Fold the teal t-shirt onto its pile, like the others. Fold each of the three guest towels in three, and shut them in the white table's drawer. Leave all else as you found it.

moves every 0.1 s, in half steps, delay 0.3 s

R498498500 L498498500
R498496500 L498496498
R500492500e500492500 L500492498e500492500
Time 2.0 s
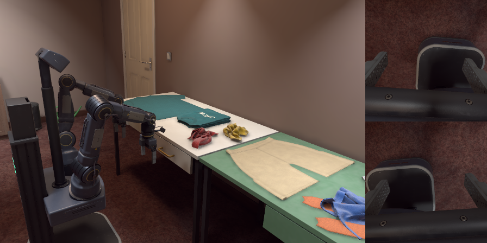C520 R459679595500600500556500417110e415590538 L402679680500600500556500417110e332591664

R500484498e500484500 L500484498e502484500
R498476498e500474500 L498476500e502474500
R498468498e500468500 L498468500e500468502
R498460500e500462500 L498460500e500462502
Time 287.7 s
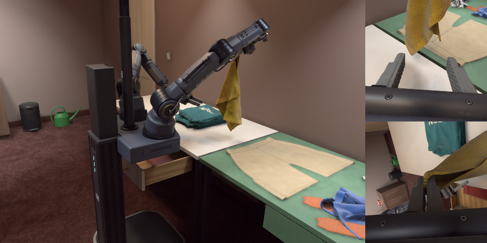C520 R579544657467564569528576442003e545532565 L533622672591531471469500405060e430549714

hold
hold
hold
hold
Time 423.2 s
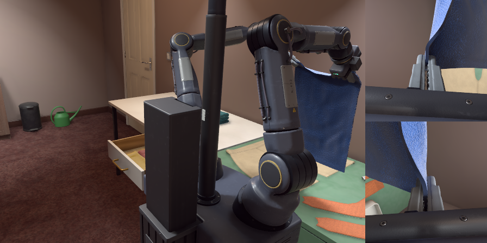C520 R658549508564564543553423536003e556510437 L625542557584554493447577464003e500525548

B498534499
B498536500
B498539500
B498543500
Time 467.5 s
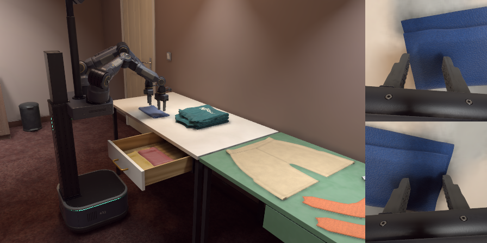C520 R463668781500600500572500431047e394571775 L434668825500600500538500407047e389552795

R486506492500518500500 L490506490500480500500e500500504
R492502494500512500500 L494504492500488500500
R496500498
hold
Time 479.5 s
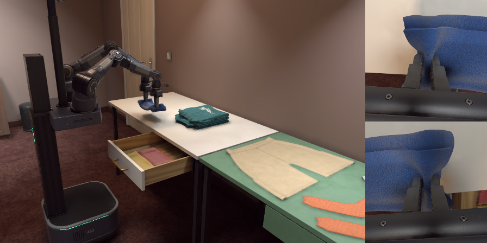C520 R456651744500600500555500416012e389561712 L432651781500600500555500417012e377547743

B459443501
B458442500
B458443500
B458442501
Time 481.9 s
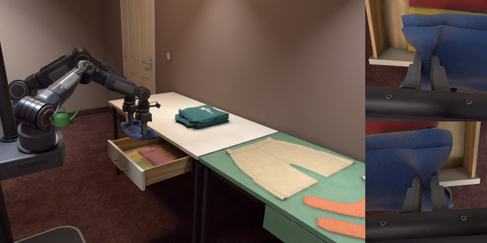C520 R451651618500600501556501417012e384561589 L426652655500600500556500417012e372547620

hold
hold
R498504498 L498504498
R498514498e504520500 L498514498e502520502
R500526498e504532500 L498526498e500534502
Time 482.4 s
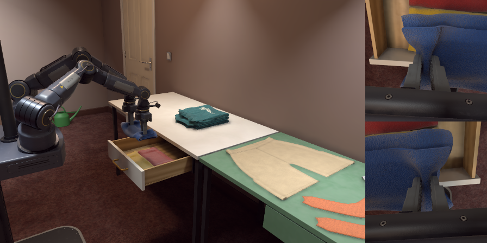C520 R451651618500600501556500417012e384561589 L426651655500600500556500417012e371547620

R500534498e504542500 L498534500e500542502
R498542498e504546500 L498542498e504548502
R498552498e504552502 L498552498e506554502
R500550498e504552502 L500548498e504550502
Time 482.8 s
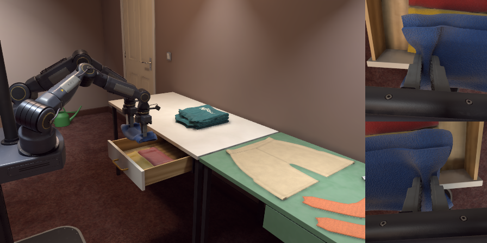C520 R451657618500600500556500417012e384566589 L426657655500600500556500417012e371553620

R500542498e504546502 L500540500e502546502
R500536498e502542500 L498536500e502542500
R498534498e502542500 L498536498e502542500
R498538498e502544500 L498538498e502544500
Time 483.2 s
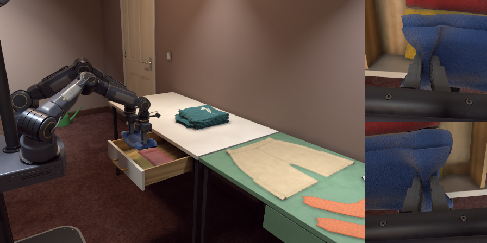C520 R451667618500600500556500417012e385575589 L426667655500600501556500417012e372561620

R500540498e504544500 L498540500e502546502
R500538498e504542500 L498536500e502542502
R498534498e502540500 L498534498e502542500
R498534498e502542500 L498534498e500542500
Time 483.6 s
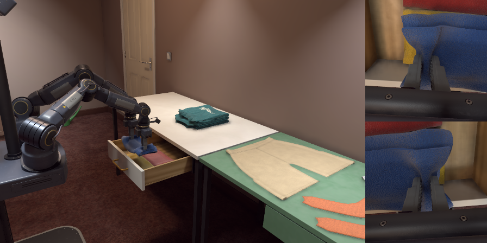C520 R450677618500600500556500417012e385585589 L426677655500600500556500417012e372572620

R500540498e502546500 L498540500e502546502
R500540498e504546500 L498540500e502546502
R500542498e502546500 L498542500e502548502
R498540498e502546500 L498542498e502546500
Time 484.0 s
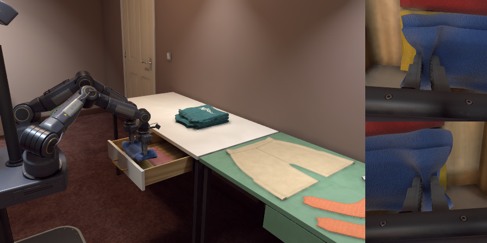C520 R450684618500600500556500417012e385592589 L426684655500600501556500417012e372578620

R498540498e502546500 L498540498e502546500
R500538498e502544500 L498538500e502544500
R500530498e502538500 L500530500e500538500
R500520498e502530498 L500520498e498530500
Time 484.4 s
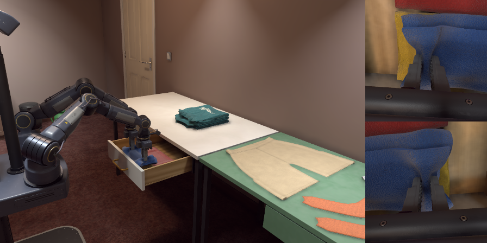C520 R450694618500600500556500417012e385601589 L426694655500600500556500417012e372588620

R498508498e502518498 L498508498e498516500
Re502508500 Le502508500
hold
hold
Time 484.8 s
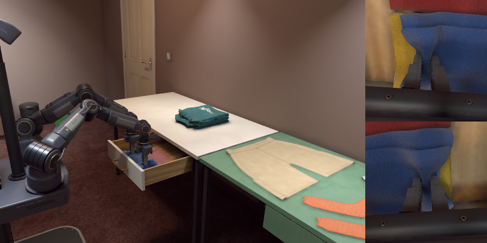C520 R450700618500600500556500417012e384610589 L426700655500600501556500417012e371596620

hold
R500500498
hold
R500502498 L498500500
L498502500
R500504498 L498504500
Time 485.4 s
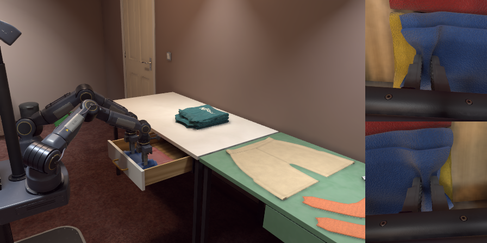C520 R450700618500600500556500417012e384610589 L426700655500600501556500417012e371596620

R500504498e502510500 L500504500e502512500
R498506498e502512500 L500506498e502512500
R498506498e502512500 L498506498e502512500
R500506498e502512500 L498506500e502512500
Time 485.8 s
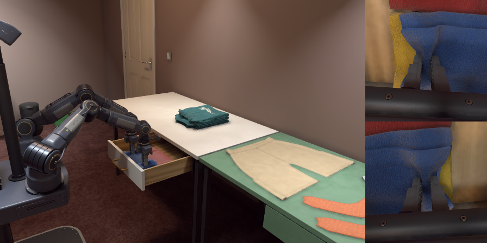C520 R451701618500600500556500417012e385610589 L426701655500600500556500417012e372596620

R500508498e502514500 L498508500e502514502
R500508498e502512500 L498508500e502514502
R498508498e502512500 L498508500e502514502
R498510498e502512500 L498510500e502514500
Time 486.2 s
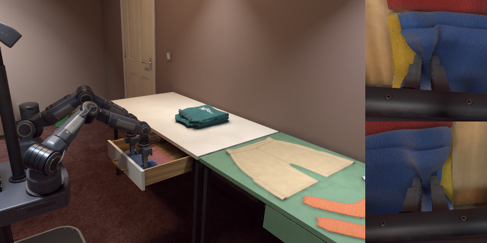C520 R451703618500600500556500417012e384612589 L426703655500600500556500417012e371599620

R498510498e504514500 L498510500e502514500
R500498498e502502500 L500498498500500500500e502502502
Le502498502
R498500498 L498498500
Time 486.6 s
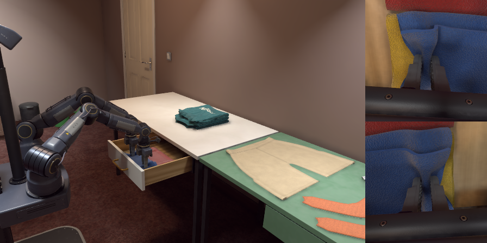C520 R450705618500600501556500417012e384614589 L426705655500600500556500417012e371601620

hold
hold
L498500498500500500510
hold
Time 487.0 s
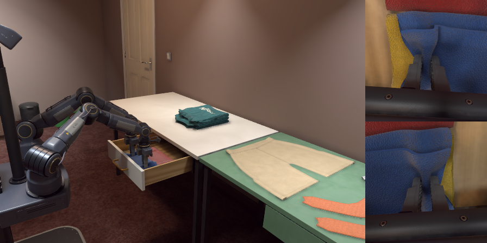C520 R450704618500600500556500417012e384614589 L426704655500600500556500417012e371600620

hold
L500500500502500500490
R498500498500500500510 L500500498502500500497
R500500496500500500508 L498500500500500500500
R502500494500500500516 L494500504500500500511
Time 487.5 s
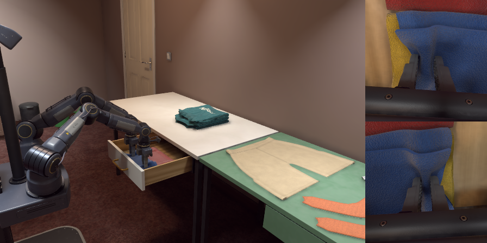C520 R451704618500600500556500417012e384614589 L426704655500600500556500417022e371600620

R504500490 L492500508
R506500488500500500522 L492500508500500500520
R504500492 L494498506
R504500490500500500525 L494498506500500500508
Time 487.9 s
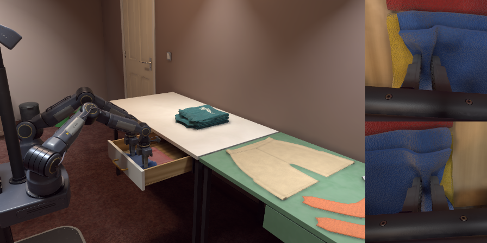C520 R451704618500600501556500417015e384614589 L426704655500600500556500417017e371600621

R504498492 L494498506
R506498492500500500508 L494500506500500500509
R506498492 L492500508
R504500492 L494500506
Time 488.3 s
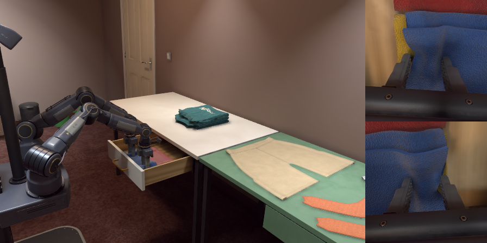C520 R452704616500600500556500417046e386613588 L424704658500600500556500417045e371600622

R502500492 L496500504
hold
L498500500
hold
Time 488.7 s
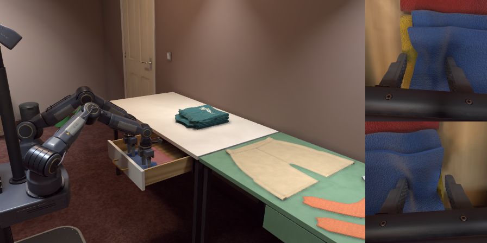C520 R453704614500600500556500417054e386613588 L423705659500600500556500417055e370600623

hold
R500496498 L498498500
R500486498e502490500 L498486500e502492500
R498470500e502474500 L498468500e502474500
R498456500e500462500 L498454500e502462500
R498450498e500458500 L498450498e500458500
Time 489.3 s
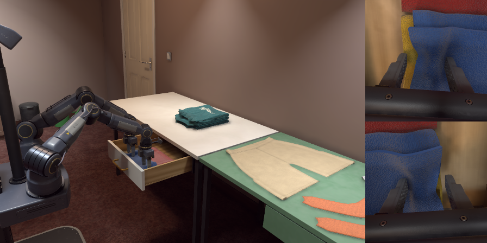C520 R453704614500600500556500417054e386612588 L423704659500600500556500417055e370599623

R498452498e502460500 L500454498e500460500
R498464500e504466502 L500464498e504466502
R500480500e504478502 L500480498e506482502
hold
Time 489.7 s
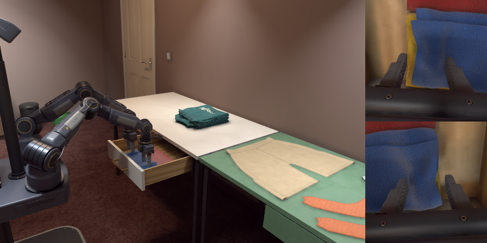C520 R453695614500600500556500417054e386605588 L423696660500600500556500417054e370592623

hold
hold
hold
R498498498500500500485 L498498498500500500485
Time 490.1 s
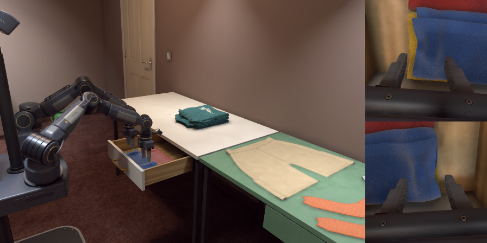C520 R453691614500600500556500417054e386599588 L423691659500600500556500417054e370586623

R498504498 L498502498
R498510496500500500466 L498508500500500500466
R500514496 L498512500
R500516496502500500466 L498514498502500500460
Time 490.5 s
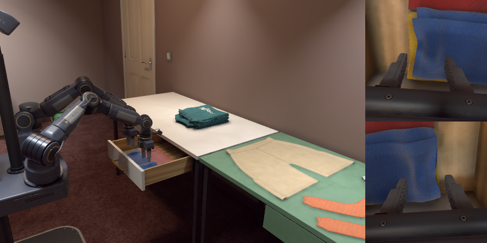C520 R453691614500600500556500417054e386599588 L423691659500600500556500417054e370586623

R500518496 L498516498502500500470
R498516496 L498516498
R498514498 L498514500
R498512498 L498512500
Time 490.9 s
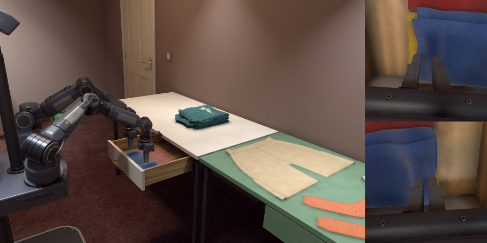C520 R453694613500600501556501417000e387601588 L423694659500600501556501417009e371588623

R500506500
hold
R498498498
hold
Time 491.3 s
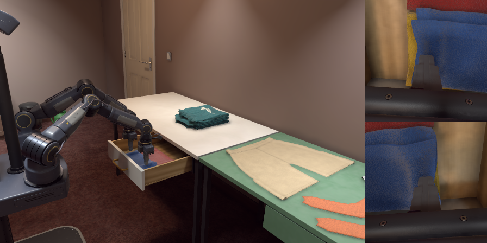C520 R453698613500600501556501417000e387603589 L423698660500600501556501417000e372590624

R498500500 L498500498
R500504500 L498504498
R500510498 L498510498
R498514498 L500514500
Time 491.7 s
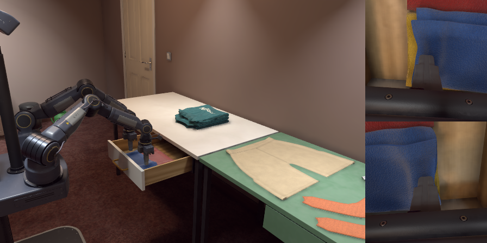C520 R453698613500600501556501417000e388603589 L423698660500600501556501417000e372590624

R498514498498500498500 L500516500
R500514498 L498516498498500498500
R500516500 L498514498
R500514500 L500514498500500500500
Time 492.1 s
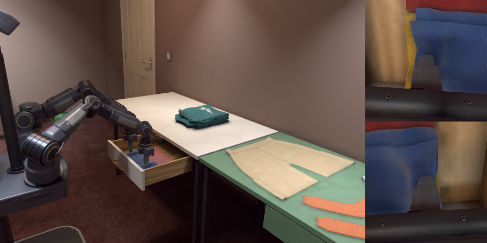C520 R453701613500600500556500417000e388605589 L423701660500600501556501417000e373592624

R498512498 L500514498
R498508498
L498502500
hold
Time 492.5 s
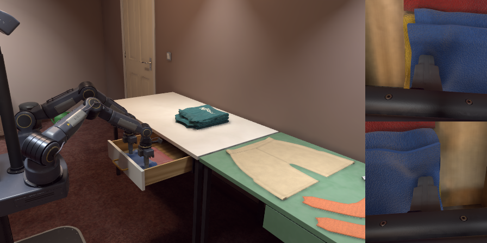C520 R454704613501600500556500417000e388607590 L423704659500600500556500417000e373594625

R500500498
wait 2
R500500496 L496502502
R502500494 L494500504
R504500492 L494500506
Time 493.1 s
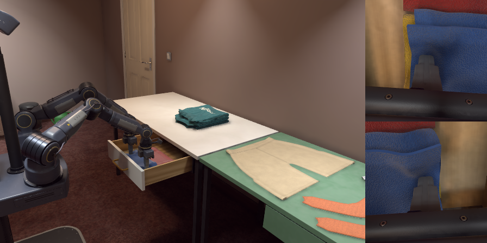C520 R453705613501600500556500417000e388607590 L423705659500600500556500417000e374594625

R504500492 L494500506
R504500492 L494500506
R504498492 L494498506
R504498492 L494498506
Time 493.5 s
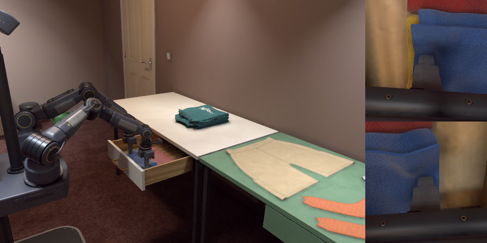C520 R454705612501600500556500417000e389607590 L422705661500600500556500417000e373594626

R502500494 L494500504
L496500502
R500500498
hold
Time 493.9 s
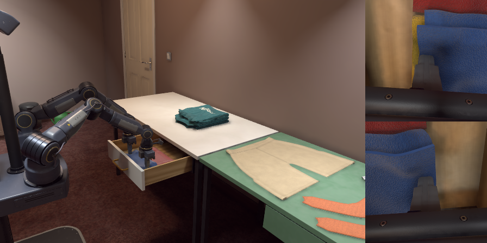C520 R455705611501600500556500417000e390607589 L421705662500600500556500417000e373594627

hold
R498470498 L498468500
R498442498 L498438500
R498428498 L498422500
R500428496 L498420500
R500430496 L496426500
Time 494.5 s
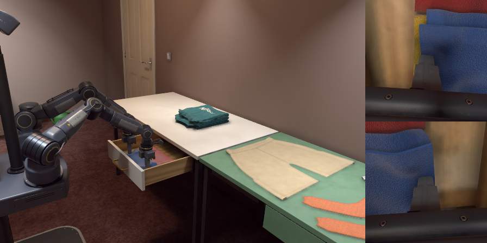C520 R455701611501600500556500417000e388604589 L420701663500600500556500417000e371590627

R500434494500500502500 L498432498
R500442494 L498446498
R500450492500502500510 L498462498502500498500
R506460482500506500508 L492480494506500492500
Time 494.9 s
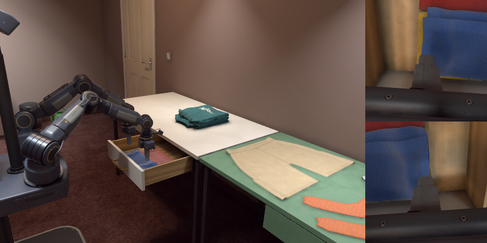C520 R455686610501600500556500417000e386595587 L420685663500600500556500417000e366581625

R511468468500510500512 L486490488510500486500
R519474450500512500500 L478492482514500482500
R525476434500512500514 L470492475514500482500
R533478419500512500500 L461492467512500482500
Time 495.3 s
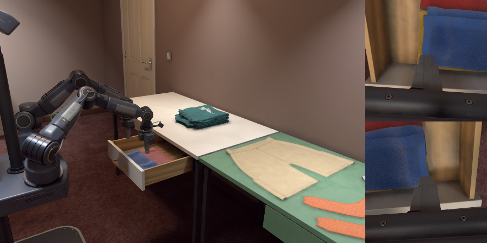C520 R456676607500600500553500415000e385590584 L419678662505600503556500417000e362574622

R536480409500512500506e533476469 L457494463514500482500
R534482403500512500500e535476467 L455494463514500482500
R534484401500514500506e535482469 L455494463512500482500
R532484403500514500500e533486469 L459496465512500482500
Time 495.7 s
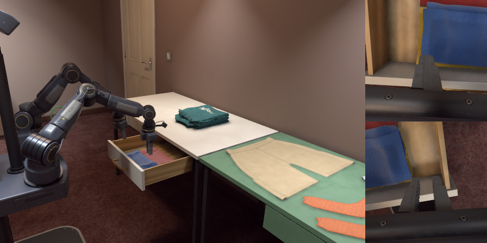C520 R461671594500600500546500411018e388587581 L413677657517598511556500417000e355566618

R528484407498512500508e531486469 L465498467514500482500
R520484416498512500500 L471500471514500482500
R515484418500514500507 L476504472514500480500
R509484420500514500500 L478510472514500480500
